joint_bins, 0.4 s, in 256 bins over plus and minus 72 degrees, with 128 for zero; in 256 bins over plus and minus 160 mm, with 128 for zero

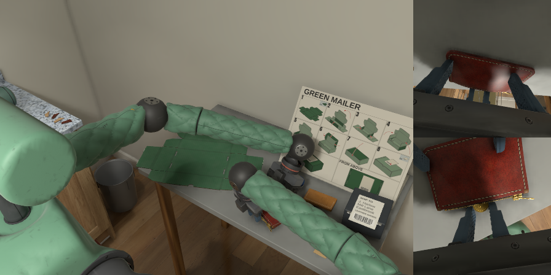R joints 67 42 -85 122 58 -92 97, 643 -108 19, 20 -6 -98, -31 -95 0, 23. L joints 80 8 -96 74 106 -101 49, 731 -126 22, -50 16 -85, -31 -95 0, 92. Torso joints 690. Base. Camera -44 -540 1007, 58 52 -63, 62 -78 -7

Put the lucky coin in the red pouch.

128 128 128 128 128 128 128 80 128 128 128 128 128 128 128 213 128 128 128 128
